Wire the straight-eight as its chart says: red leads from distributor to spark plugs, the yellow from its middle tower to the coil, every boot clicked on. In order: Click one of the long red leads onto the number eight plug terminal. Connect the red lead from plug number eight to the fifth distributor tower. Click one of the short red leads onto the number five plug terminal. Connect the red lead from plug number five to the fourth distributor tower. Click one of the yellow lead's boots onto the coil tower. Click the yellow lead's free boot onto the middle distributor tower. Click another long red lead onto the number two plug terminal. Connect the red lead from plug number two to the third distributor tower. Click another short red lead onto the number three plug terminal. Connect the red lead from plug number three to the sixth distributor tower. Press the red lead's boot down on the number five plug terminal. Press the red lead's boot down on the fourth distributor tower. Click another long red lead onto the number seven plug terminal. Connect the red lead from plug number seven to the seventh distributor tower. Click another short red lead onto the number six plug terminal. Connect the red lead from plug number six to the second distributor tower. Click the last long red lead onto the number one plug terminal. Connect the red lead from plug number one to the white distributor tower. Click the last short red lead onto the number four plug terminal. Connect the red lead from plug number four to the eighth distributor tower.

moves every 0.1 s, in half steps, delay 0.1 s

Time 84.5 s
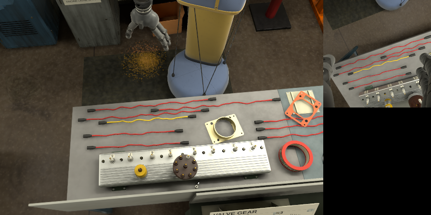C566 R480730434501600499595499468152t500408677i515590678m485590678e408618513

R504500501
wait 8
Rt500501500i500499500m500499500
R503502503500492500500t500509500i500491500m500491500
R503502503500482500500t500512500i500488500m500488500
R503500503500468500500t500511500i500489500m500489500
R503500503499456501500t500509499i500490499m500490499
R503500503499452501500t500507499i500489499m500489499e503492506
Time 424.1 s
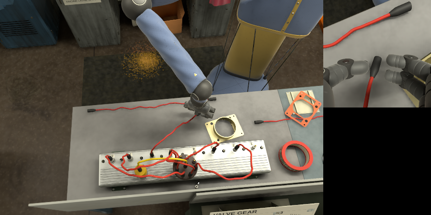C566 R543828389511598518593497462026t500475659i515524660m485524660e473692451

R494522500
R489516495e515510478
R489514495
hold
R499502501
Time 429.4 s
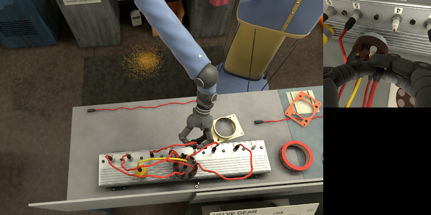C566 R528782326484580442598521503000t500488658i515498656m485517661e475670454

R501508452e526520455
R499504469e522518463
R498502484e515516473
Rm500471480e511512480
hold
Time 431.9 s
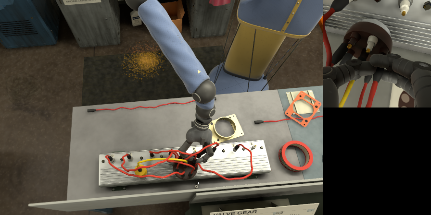C566 R527789314485580441597523506000t500488658i515498656m485517661e478675447

R497506503
R497512503
R497520503
R497522503
R497526503
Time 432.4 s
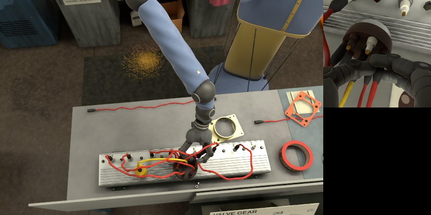C566 R527790314485579441597523505000t500487658i515497656m485517661e478676447

R497528503
Rt500522485m500475487
hold
hold
hold
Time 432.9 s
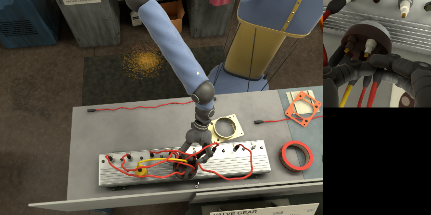C566 R527791314485579441597522505000t500488657i515497656m485517661e478678447

R499508504t500512493i500495496m500486494
R499502504t500499500i500499500m500499500
R497500503t500498500i500501500m500501500
R497498503t500497500i500503500m500502500
R499496504t500497500i500504500m500502500
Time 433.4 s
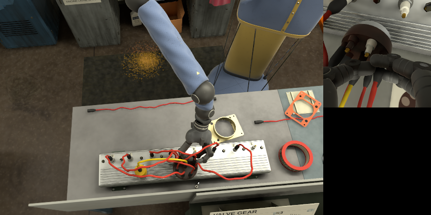C566 R527791314485580441597522506001t500486657i515498656m485519661e478678447

R500492506t500492501i500514501m500506499
R502484513t500490500i500521503m500510498e510498487
R503478520t500493501i500520504e505492494
R502476530m500502499e500492503
R501476540t500499501i500507502m500496501e495490511
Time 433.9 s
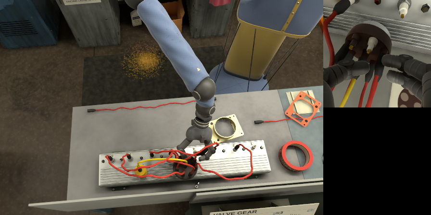C566 R527788316485579441597523506023t500476658i515517658m485528660e477675448

R497476555m500495500e488492522
R493478571503500500500e484492529
R491488582510500498500e484494529
R490498589518500495500m500499500e488492524
R490510595524502492500e492494517
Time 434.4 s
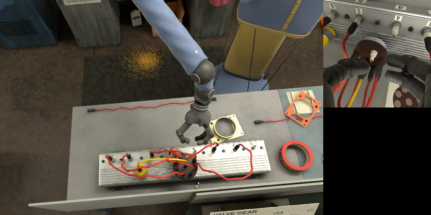C566 R527782335486582445597521507026t500475659i515523660m485524660e472671459

R493516598528504491500e496496510
R501522595527514487500e497498506
R509526586524524484500
R518528577518536481500
R523532569514546480500
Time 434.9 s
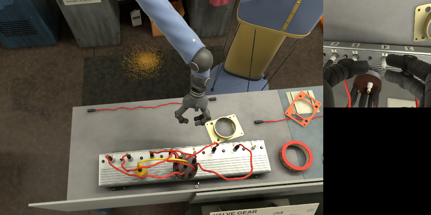C566 R528788360491593465600508497026t500475659i515523660m485524660e468669468

R527536564511550480500e506524476
R527536564511552483500e506520476
R529534566511552483500e506520479
R529536566509552484500
R527536564511552486500
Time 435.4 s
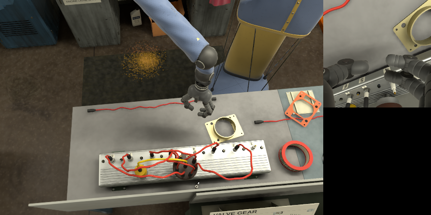C566 R535797378494597477586493450026t500475659i515523660m485524660e466673468

R527536564512552487500
R527534561511554488500
R529534563511554488500e506524479
R527534564512554490500e506522479
R527534564513552493500e505528477
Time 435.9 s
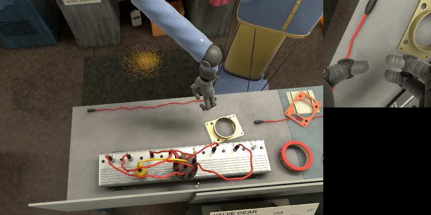C566 R544807395497599489550492414026t500475659i515523660m485524660e466680466

R527536564511552494500e508532477
R527540559511550494500e506532479
R527554545510536495500
R525562526506520497500
R519556512
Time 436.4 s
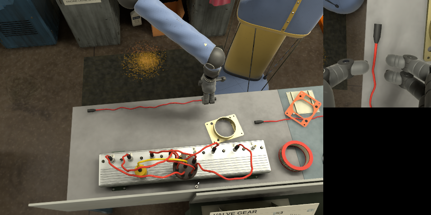C566 R551818409499600499511499401026t500475659i515523660m485524660e467688462

R510538504500502500500
R504520504
hold
R499500504
hold
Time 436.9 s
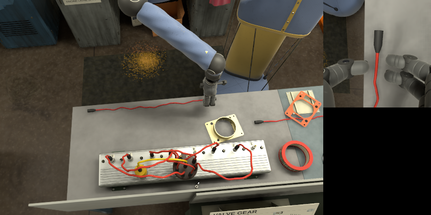C566 R554827410500600500507500400026t500475659i515523660m485524660e468695459

R503504503t500504500i500496500m500496500
R520522502t500505500i500495500m500495500e518514470
R535540503i500495500m500495500e527528451
R538542503500498500500t500504500i500495500m500495500e528536450
R531534502i500495500m500495500e523530461
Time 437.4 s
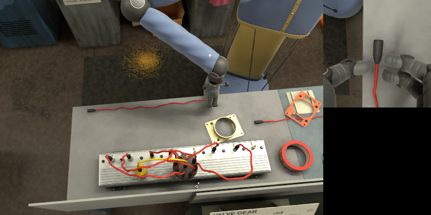C566 R559832410500600500508500400017t500480659i515519660m485519660e471698454

R517530505t500503500i500495500m500495500e515528476
R506518503t500499500i500498500m500495500e508516486
Ri500501500m500495500
R500506503t500508496i500493497m500494497
Rt500517490i500486493m500488493
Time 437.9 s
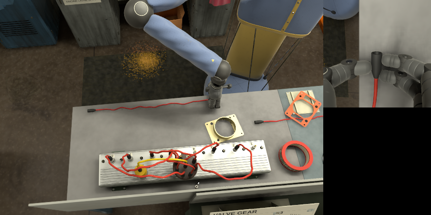C566 R562837410500600500508500400012t500480659i515516660m485514660e474702449

R499506504t500524484i500480489m500483489
Rt500522486
Rt500522486m500482490
R499498504
R499494504
R499486504
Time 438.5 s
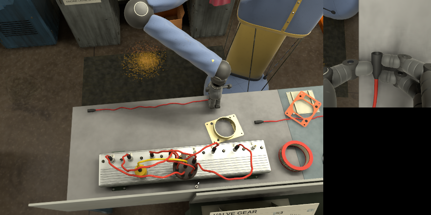C566 R562838410500600500508500400009t500483657i515515659m485513659e474702449

R500478503
R500470503
R499462501
R499466501
R499478504
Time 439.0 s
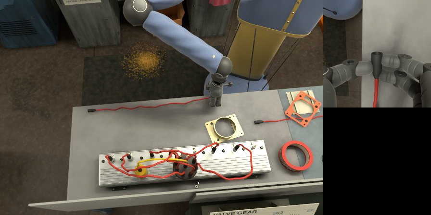C566 R563832410500600500508500400009t500483657i515515659m485513659e473698451

R497490503
hold
hold
hold
R504494498496494499500
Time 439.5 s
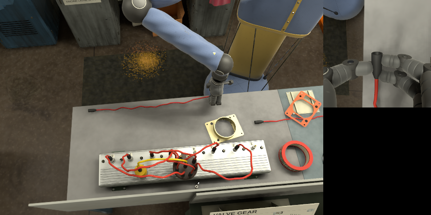C566 R562828410500600500508500400009t500483657i515515659m485513659e473696451

R508486491490488496500e499496504
R515478481480480495500e492492512
R522468474473470494500
R527462465469464495500
R529464467466462495500
